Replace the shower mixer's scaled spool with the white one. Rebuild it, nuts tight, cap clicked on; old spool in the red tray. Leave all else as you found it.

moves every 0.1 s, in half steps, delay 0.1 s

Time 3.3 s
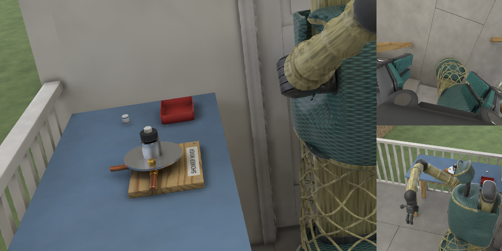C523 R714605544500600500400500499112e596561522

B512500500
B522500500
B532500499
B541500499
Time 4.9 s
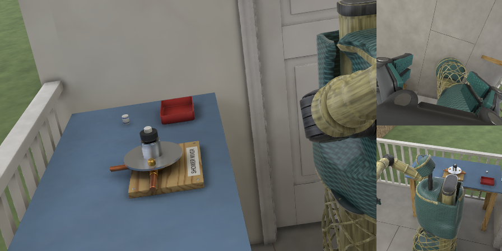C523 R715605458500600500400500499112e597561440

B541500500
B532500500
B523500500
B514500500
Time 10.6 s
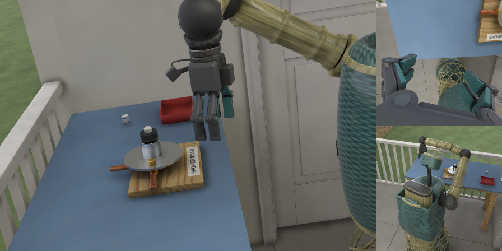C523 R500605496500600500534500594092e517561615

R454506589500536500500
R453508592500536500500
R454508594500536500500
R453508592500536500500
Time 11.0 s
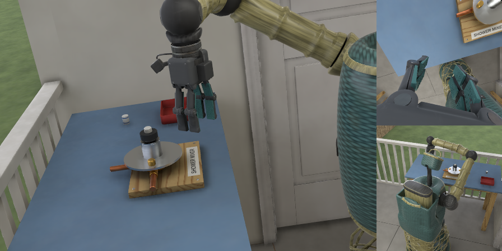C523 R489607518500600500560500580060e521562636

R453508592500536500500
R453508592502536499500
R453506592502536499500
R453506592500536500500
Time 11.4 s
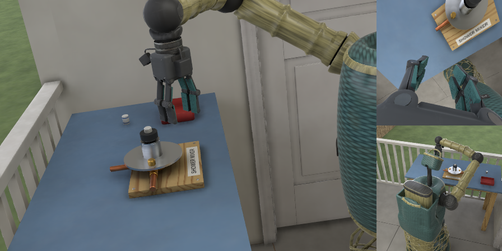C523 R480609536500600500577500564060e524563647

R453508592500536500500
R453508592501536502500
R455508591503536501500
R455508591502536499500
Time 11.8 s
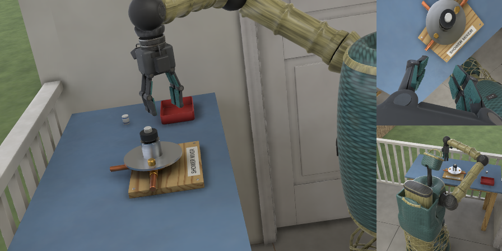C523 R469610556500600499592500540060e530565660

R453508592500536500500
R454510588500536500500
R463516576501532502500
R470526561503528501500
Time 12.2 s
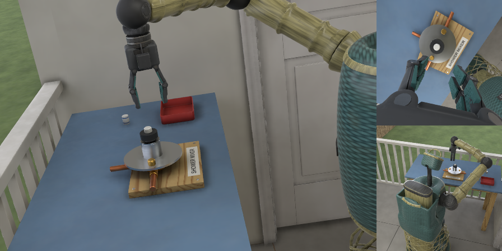C523 R459612575501600499599499514060e534567669

R479536539502516499500
R488540521
R496526506
R500508500501500502500
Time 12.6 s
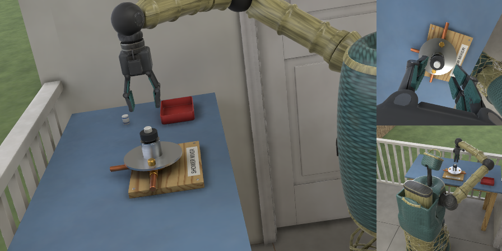C523 R454620585501600500600499501060e536571674

hold
hold
hold
R500518494500500500476
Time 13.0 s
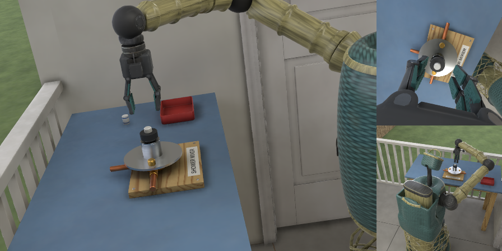C523 R454621585500600500600500501060e536571674

R498538488
R495552485
R495556487
R499548490
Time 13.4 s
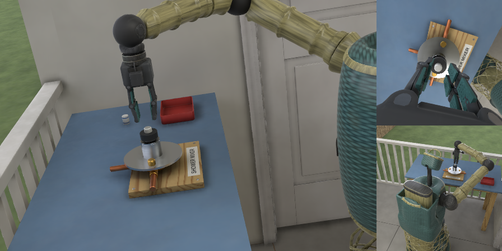C523 R454627583500600500600500501036e534573674

R501534496
R500516500
R500506500
hold
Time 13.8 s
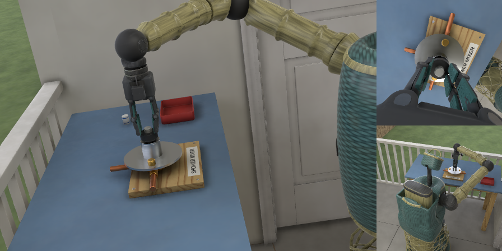C523 R454635582500600500600500501036e532576674

R502500499500500500464
hold
R500498500
hold
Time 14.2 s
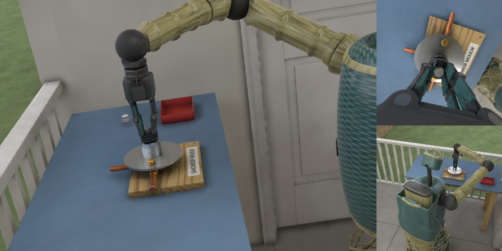C523 R454635582500600500600500501019e532576674

hold
hold
R500490500
R500480500
R502472499
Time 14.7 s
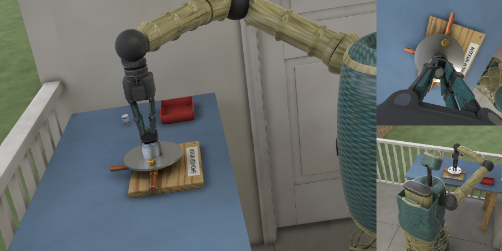C523 R453635582500600500600500501018e532576674

R497476497e499496496
R478478491e488500483
R458486481
R439506470
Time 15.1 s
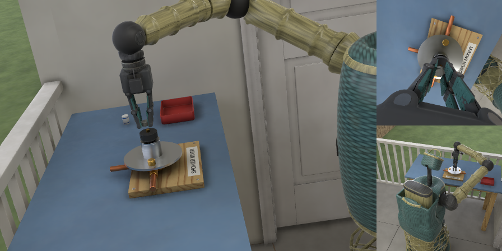C523 R450629581500600500600500501018e530575670

R425528466
R423546467
R426554468
R433562470
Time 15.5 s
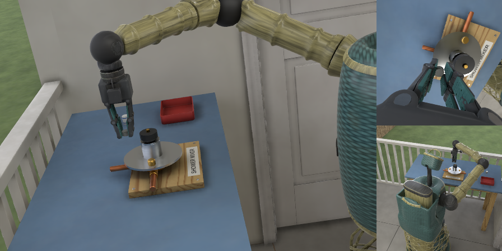C523 R437634575501600500600499501018e522578660

R438568473
R445578476
R453580480
R468578488
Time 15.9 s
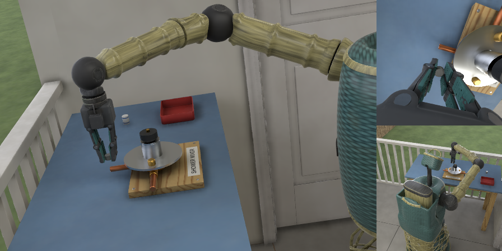C523 R422651568501600500600499501018e511590648

R483572493
R495558498
R499544498
R500530500
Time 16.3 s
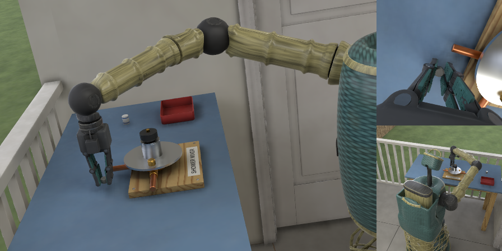C523 R419665567500600500600500501018e509596647

R500522500
R500512500
hold
hold
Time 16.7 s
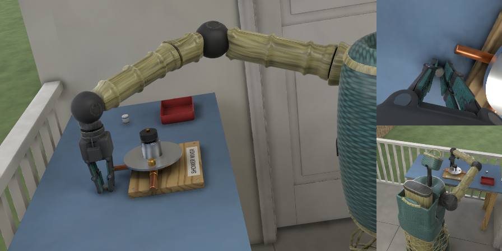C523 R419668567500600500600500501018e509597647

R500500500
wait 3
R500500500500500500517
hold
hold
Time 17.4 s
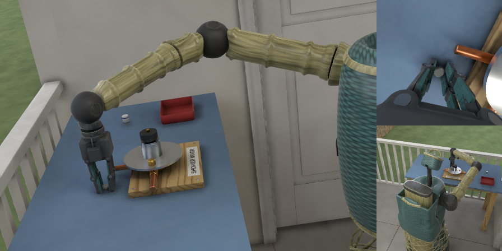C523 R419668567500600500600500501036e509597647

hold
R500494500
R500478500
R503454501
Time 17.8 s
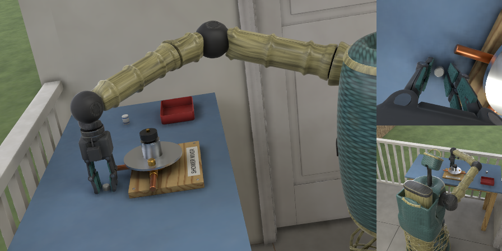C523 R419667567500600500600500501036e509597647

R510424503
R517402507500500500528
R530394513
R546400518
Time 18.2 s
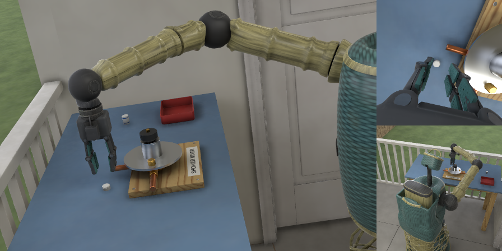C523 R421650568500600500600500501047e511590648

R563414525
R577428533
R589446539
R596468541
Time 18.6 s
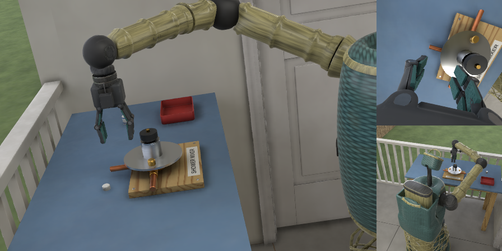C523 R438632575499600500600501501064e524577662

R594494540
R576518531
R541542516
R511550502
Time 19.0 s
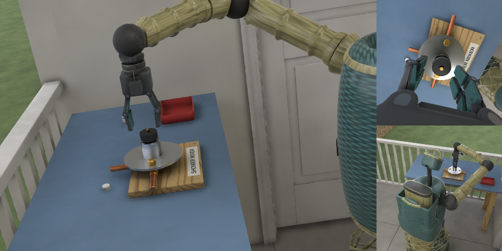C523 R454634582499600500600501501064e532576674

R499544498
R500528500
hold
hold
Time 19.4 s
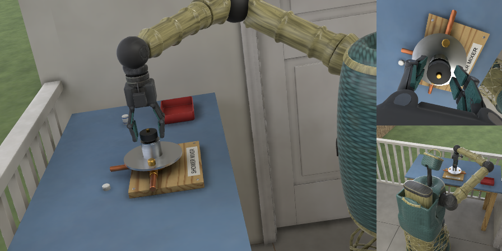C523 R454640582500600500600500501064e532578675

R499500498500500500460
R499500498500500500460
R500500500500500500460
R502500499500500500460
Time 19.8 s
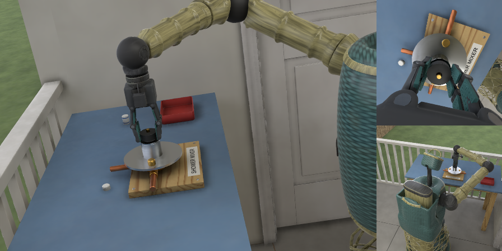C523 R454640582500600500600500501045e531578675

R502500499500500500490
R500500500500500500490
R500500500500500500490
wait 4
R499492498
R499482498
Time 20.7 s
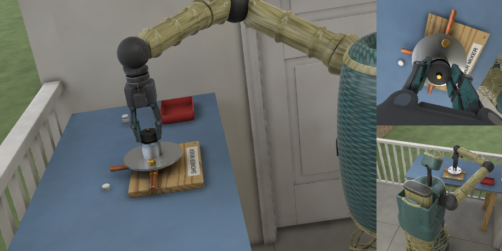C523 R454640582500600500600500501045e531578675

R499474498
R500464500
R500448500
R500430506
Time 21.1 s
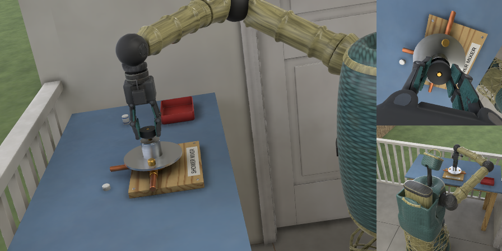C523 R454636582500600500600500501045e532576674

R503444535
R504472568
R503522590
R500544593
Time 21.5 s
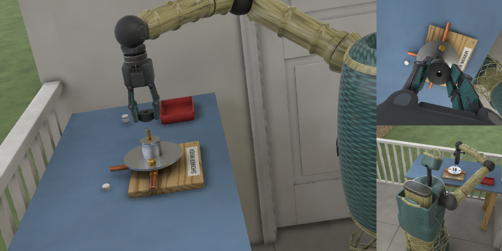C523 R454628592499600500600501501045e539575681

R503550590e530540557
R504548587
R504556585
R502562582
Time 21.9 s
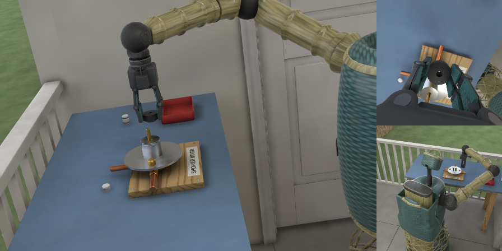C523 R454639612500600499600500501045e546583693

R502568575
R502570569
R503572552
R501570534
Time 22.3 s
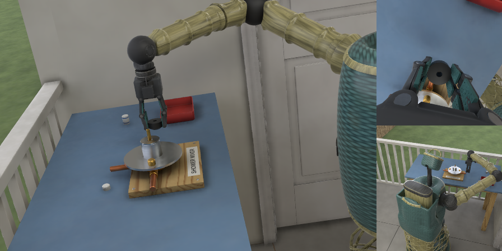C523 R455654627500600499600500501045e551591701

R500556513
R501542502
R502528499
R500518500
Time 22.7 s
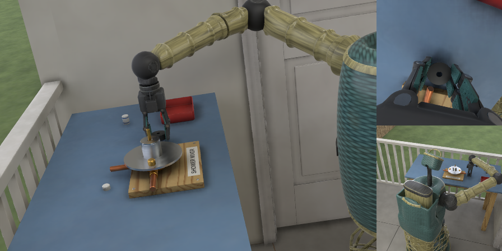C523 R455666630500600500600500501045e551596703

R500510500
hold
hold
R500500500
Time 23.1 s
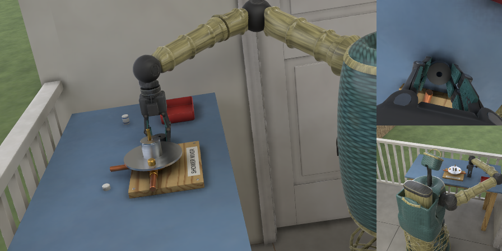C523 R455667630500600500600500501045e551596703

hold
hold
hold
R500500500500500500519
hold
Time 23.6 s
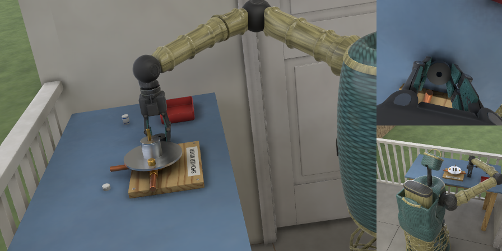C523 R455667630500600500600500501045e551596703

hold
hold
R499492498
R499472498
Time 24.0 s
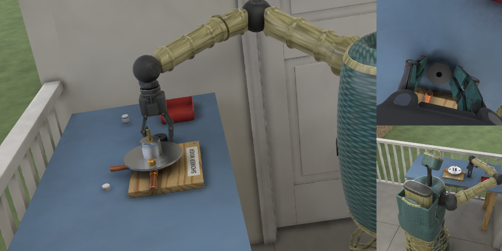C523 R455667630500600500600500501064e551596703

R500444494500512500500
R501414485500540500500
R501404472500566500464
R498410458500586500500
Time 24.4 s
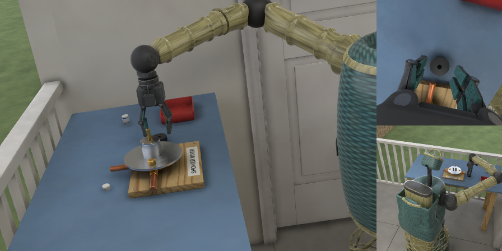C523 R455656629500600500599500488064e552590701

R498426446499594498500
R498442437499596498500e483444455
R498452431502598499500e479448452
R498462427500598500500e480446448
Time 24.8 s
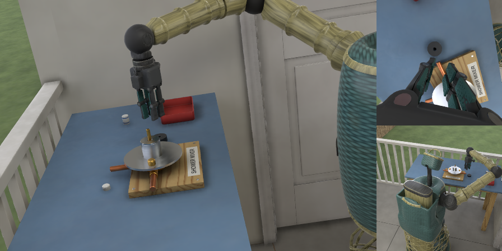C523 R455638617500600500563500423028e549574690

R500470424500598500500e483444444
R499478422500598500500
R498484420500598500500
R498490420498598501500
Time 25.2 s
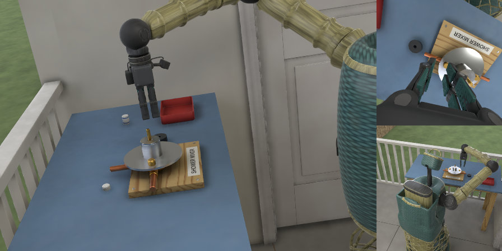C523 R454632600500600501495501400028e545562677

R499494422498596501500
R500500424500598500500
R498506425500600500500
R498510425500602500500
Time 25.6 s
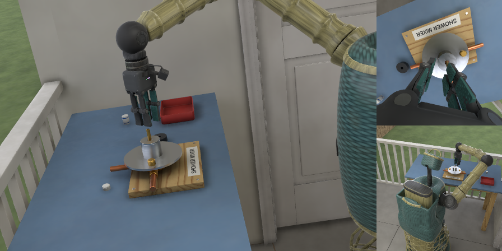C523 R454632586500600500437500423028e542553665

R500516430498604501500
R500524437498604501500
R500532451500600500500
R499540466500584500500
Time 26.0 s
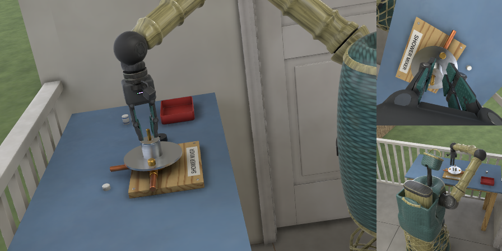C523 R454636569500600500400500498028e541541643

R499550484498548501500
R499552496
R501548502
R502538499
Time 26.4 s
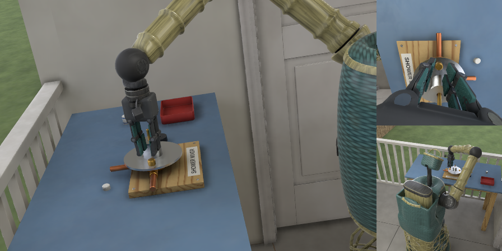C523 R454647567500600500404500528028e538542639

R501528497
R500518500502500499472
R501508502
R500502500
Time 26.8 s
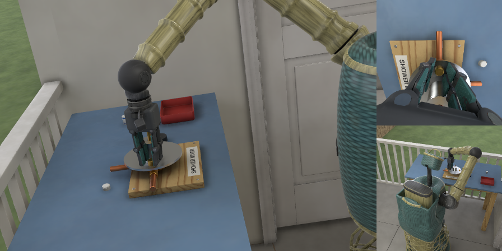C523 R454652566500600500404500528023e536543638

hold
hold
hold
R499498498498456501500
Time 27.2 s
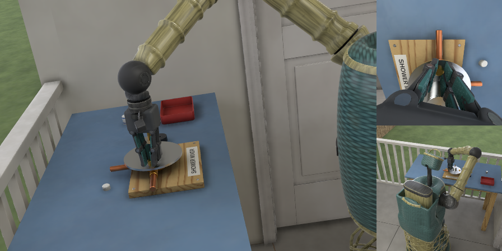C523 R454652567500600500404500528017e536543638

R500498500498410501500
R500498500500392500500
R500498500500392500500
R500498500498392501500
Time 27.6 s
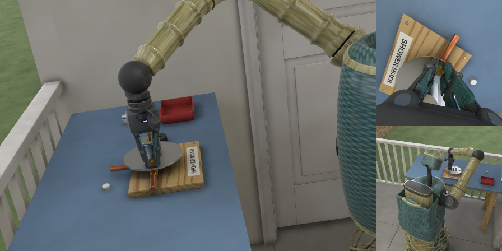C523 R454652567500600501406500466017e534550645

R500498500498392501500
R500498500500392500500
R500498500500392500500
R500498500500392500500
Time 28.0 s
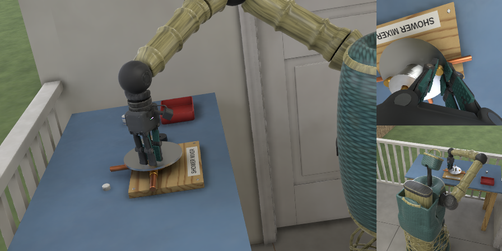C523 R454652566500600500469500405017e529563656

R500498500500392500500
R500500500500392500500
R498500501500392500500
R498500501500392500500
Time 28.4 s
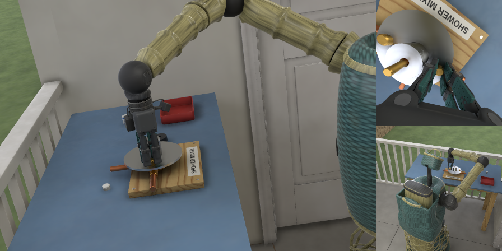C523 R454652566500600500547500412017e526572661

R498500501500392500500
R498500501500392500500
R498500501500392500500e489544517
R498500501500392500500
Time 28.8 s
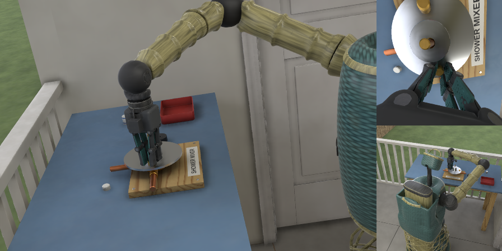C523 R454652566500600500596500473017e523581665

R500500500500392500500
R500500500500394500500
R500500500500396500500
R500500500500396500500
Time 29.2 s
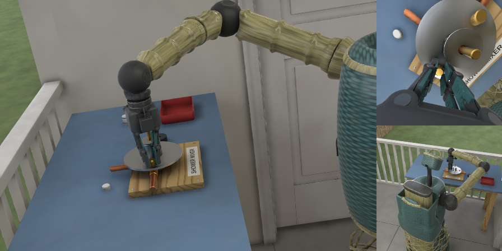C523 R454652566500600500587500549017e521588667

R500500500500396500500
R500500500500396500500
R500500500500398500500
R500500500500398500500e491534505
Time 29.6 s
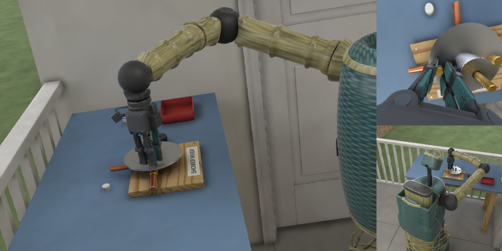C523 R454652566500600500528500596017e520594668

R501500502500396500500
R501500502500396500500
R501500502500398500500
R501500502500420500500
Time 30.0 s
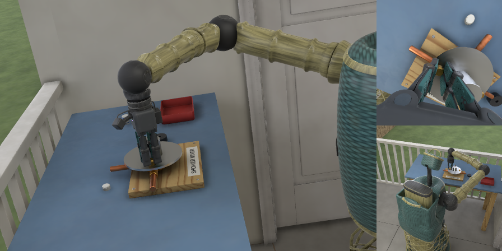C523 R454652566500600500462500592017e519599668

R501500502500460500500
hold
hold
R500500500500500500500
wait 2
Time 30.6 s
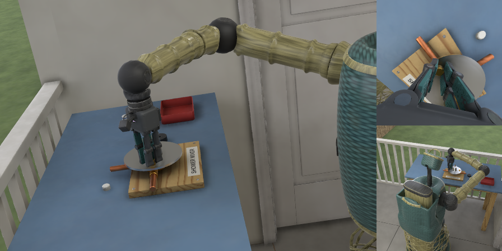C523 R454652566500600500438500578017e518601668

hold
R500500500500500500500
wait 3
R500500500500500500510
R500500500500500500506
hold
hold
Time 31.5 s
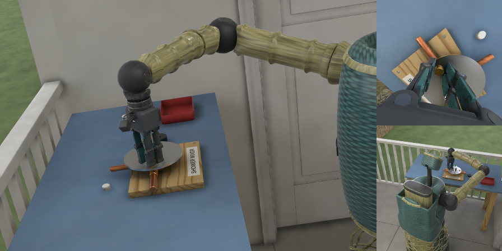C523 R454652566500600500438500578023e518600668

hold
R500500500500526500500
R500500500500564500500
R500498500500588500500
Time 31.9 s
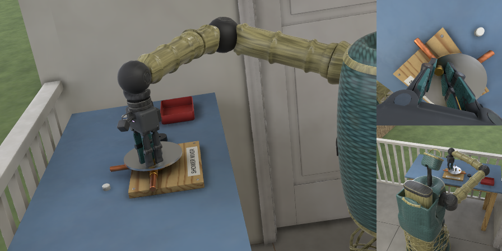C523 R454652566500600500449500586023e518600668

R501498497500598500500
R501500497500602500500e506480498
R501500497500604500500
R500500500500604500500
